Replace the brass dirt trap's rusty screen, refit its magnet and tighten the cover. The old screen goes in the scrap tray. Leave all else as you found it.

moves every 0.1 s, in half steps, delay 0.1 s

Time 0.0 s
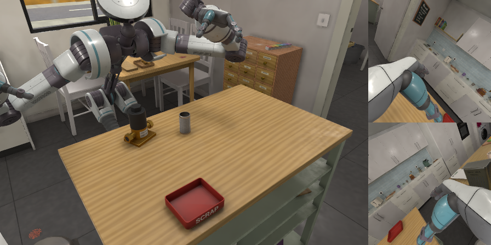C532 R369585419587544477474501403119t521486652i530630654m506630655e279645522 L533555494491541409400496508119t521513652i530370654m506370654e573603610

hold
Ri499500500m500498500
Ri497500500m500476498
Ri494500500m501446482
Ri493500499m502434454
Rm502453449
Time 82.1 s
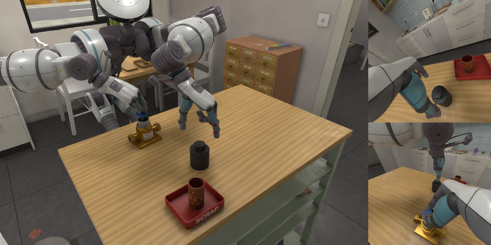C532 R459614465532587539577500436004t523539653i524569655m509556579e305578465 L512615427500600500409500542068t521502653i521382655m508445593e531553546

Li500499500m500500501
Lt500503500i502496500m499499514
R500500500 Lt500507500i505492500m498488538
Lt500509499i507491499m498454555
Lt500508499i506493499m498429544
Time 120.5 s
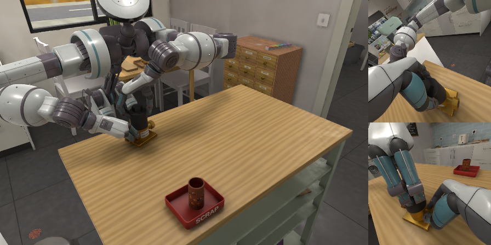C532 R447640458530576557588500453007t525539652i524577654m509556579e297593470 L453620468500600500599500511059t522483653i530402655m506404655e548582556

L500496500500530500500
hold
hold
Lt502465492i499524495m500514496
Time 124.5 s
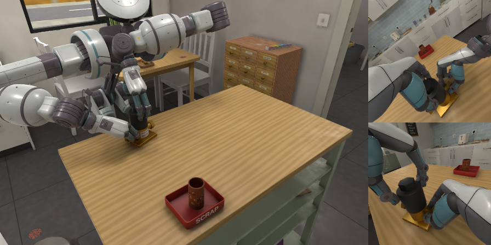C532 R447640458530576557588500453007t525539652i524577654m509556579e297594470 L454620468501600500449500586062t522484653i530400655m506403655e536549553

L501500503499550502500t501472495i500518497m500507497e542522536
L498500504499552502500t502459490i500526495m501511496
L499498502499552502500t502461491
L500498500499550502500t503460490i499528494m501516496
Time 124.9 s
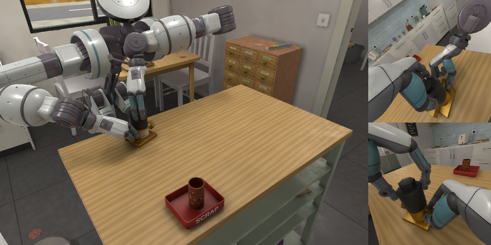C532 R447640458530576557588500453007t525539652i524577654m509556579e297594470 L454620469501600500485500599059t521481653i530401655m506403654e544554560

L500498500499550502500e530530526
L500498500499550502500t504460490
L499498502499550502500
L499498502500550500500e520532514
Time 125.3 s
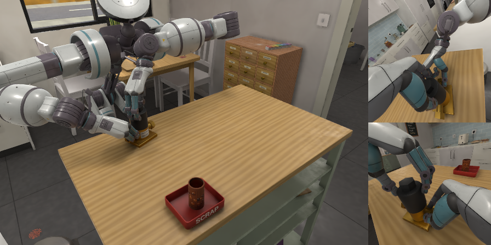C532 R447640458530576557588500453007t525539652i524577654m509556579e297594470 L454620468501600500522500597059t521481653i530401655m506403654e551561565

L499498502500550500500
L499498502499550502500e512536503
L499498502499550502500
L499498502500552500500
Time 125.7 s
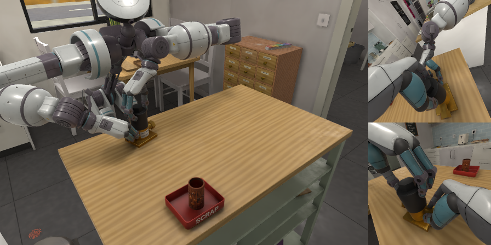C532 R447640458530576557588500453008t526538652i524577654m509556579e297594471 L454620468501600500556500583059t522481653i530401655m505404654e554568567

L499498502500552500500
L498498504499552502500e494544481
Rt500534487i506469486 L496498505499554502500t495460490i501529495m502512497
L496498505502556501500t491460490
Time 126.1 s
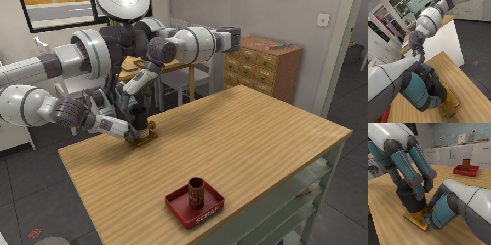C532 R447641459530576557588500453009t529535653i524573653m509556579e297594471 L454620468501600500582500557057t532481653i528401654m504407654e554577564

Rt496536487i505473487 L495498506502554501500t487460490
R500500500500500500500 L499500502500490500500t484461489i502530494e504492506
L499500502t481460489i502529494
Rt491539485
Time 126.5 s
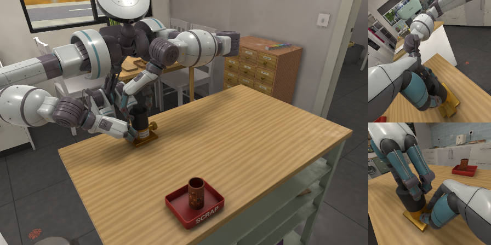C532 R447641458532577556587500450009t534535653i526572652m509556579e296596472 L455620468501600500586499551057t530481653i530401655m504406655e552581561

hold
Rt490536485 Lt487459489i500527494
R500500500500500500500 L500500500500500500500
hold
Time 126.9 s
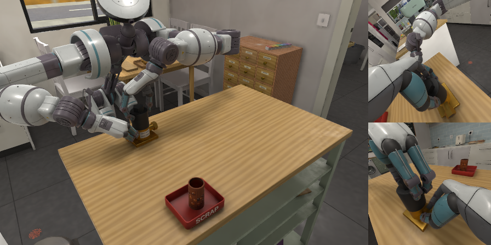C532 R447641459532577555586500450009t534535653i526572652m509556579e296596472 L455620468501600500585499553058t528482653i530402655m504406654e553579563

Rt489535486i504473487 Lt487459489
hold
hold
L498500499t488460489m503513497
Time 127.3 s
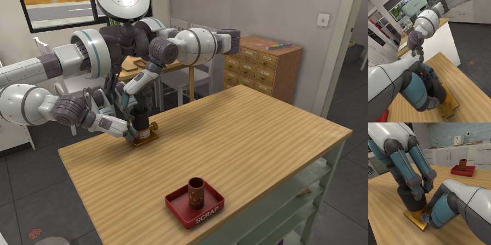C532 R447640459533577554586500448008t532536653i524573652m509556579e296597472 L455620468501600500584499554058t525482653i530402655m504405655e553579563

Rt496524492i504480492 Lt491471494i500519497m502510498
Rt497507498i501494498 L496500498500504500500t497491499i500505499m501503499
Rt499500500i500501500 L496500500500502500500t501500500i500499500m500499500
Rt499500500 L496500500500498500500
R498502499t499500500i500501500 L497500501500496500500t500499500i500499500m500499500
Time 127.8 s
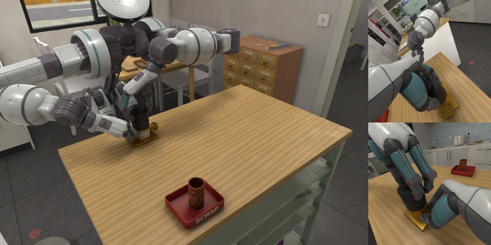C532 R447641459533577554586500449010t534534653i524573652m509556579e296596472 L455620468501600500583499555061t525484654i530401654m504405655e553579563

Ri500501500 Lt500499500i500499500m500499500
Rt498497500i499503500 L500496500500498500500t501501500i500496500m500496500
Rt494492500i499510501m500499505 L500482500500496500500t500505500i500493500m500492500
R498498499500498500500t489487500i497517502m500500507 L500462500500494500500t498507499i500491500m501490500
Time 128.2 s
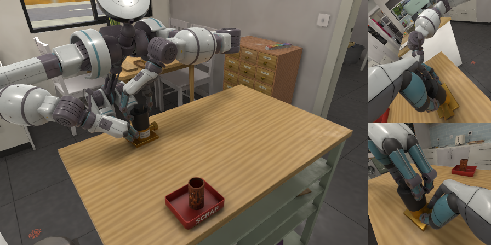C532 R447641459532577555586500450012t534533653i524576653m509556579e296596472 L454620468501600500582499557065t524487654i530399655m504402655e553578563

R498482495503494499500t487485499i498518501m500500507 L500442500500492500500t497509499i500490500m501490500e499464506
R495466491t490486499i499514501m499500507 L501430503499490502500t497508500i500489500m501490500e499452511
R489452486500498500500t497491500i500511500m499499506e500498500 L501426512492488503500t498508500i500489500m501490500e509452527
R482442482499502502500i500508500m500499505e493514510 L500434527485484504500t499509500i500489500m501490500
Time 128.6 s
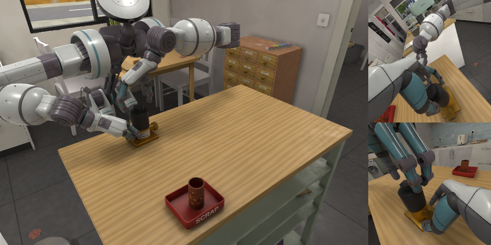C532 R446637458531576557588500452039t521517653i522596654m509555587e296595471 L454608468500600499579500562088t522496653i530387655m505390655e553571564

R466436483497506501500t502499501i500504500e480536523 L501452538478484505500t500509500i500491500m500490500
R453436486496508503500m500500502e473552532 L503468544474484503500i500496500
R446448491496508505500e478552531 L501478543474486503500
R450456493496508503500 L500482536477488502500i500502500
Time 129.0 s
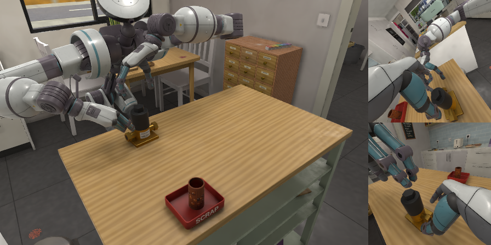C532 R439624454532578554586500449046t522513653i522604654m509554592e293602476 L455597475499599484570512570111t521507653i530374655m506377655e558563576

R458468495498506504500 L502488528483490503500i500502500
R470478497498504504500 L502492519487494503500
R486488497 L500496509
hold
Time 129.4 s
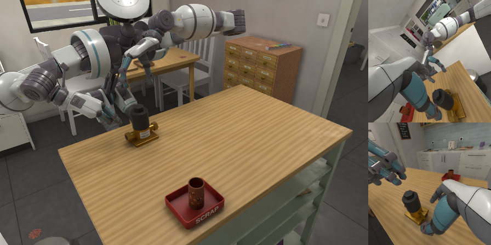C532 R430617453534579551583501444046t522513653i522603655m508555593e289611481 L455594481499595469565524572111t521508653i530377655m506377655e562562586

L501500498500500500500
hold
L500500500
hold
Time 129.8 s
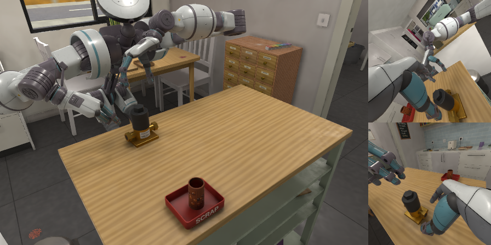C532 R429616452533580551583501444046t522513653i522603655m508555593e289611481 L455594481499595469565525572111t521508653i530377655m506377655e563562586

hold
hold
hold
hold
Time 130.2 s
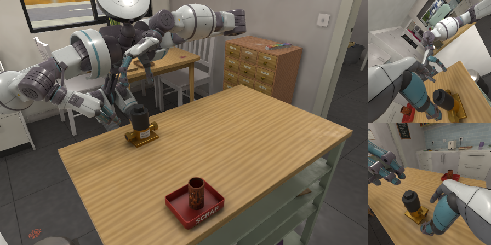C532 R429616452533580551583501444046t522513653i522603655m508555593e289611481 L455594481499595469565525572111t521508653i530377655m506377655e563562586

hold
hold
hold
hold
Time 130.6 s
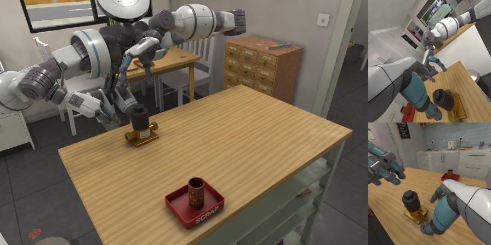C532 R429616452533580551583501444046t522513653i522603655m508555593e289611481 L455594481499595469565525572111t521508653i530377655m506377655e563562586

done
